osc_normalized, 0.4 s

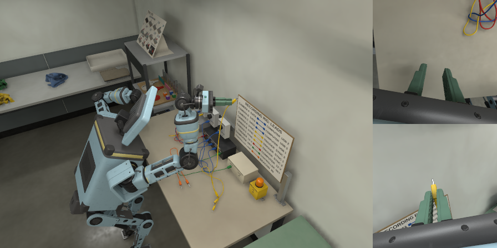R 574 -384 672, 87 -49 -1, -49 -87 0, 9. L 384 380 160, 32 -9 -94, -26 -97 1, 31. Base. Camera 17 -1162 1310, 31 71 -63, 90 -43 -4

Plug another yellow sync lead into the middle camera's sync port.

[-0.018, 0.000, -0.070, 0.005, -0.013, 0.003, 1.00, -0.007, 0.003, -0.077, 0.008, -0.008, 0.000, 0.44, 0.000, 0.000, 0.000]
